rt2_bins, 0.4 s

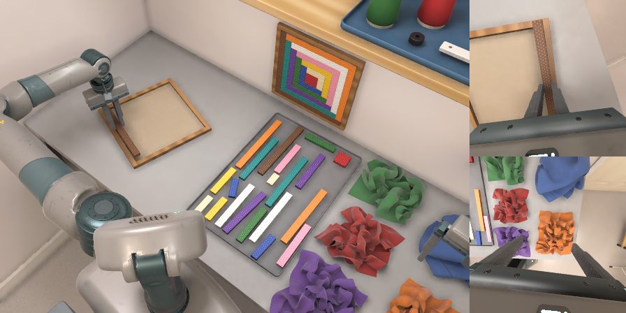R 520 -333 282, 0 0 -100, 0 -100 0, 128. L 368 715 47, -1 -4 -100, -98 22 0, 21. Camera -31 -240 1172, 42 41 -81, 70 -72 -1

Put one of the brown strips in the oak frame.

0 128 128 128 128 128 128 0 130 126 117 128 128 128 255
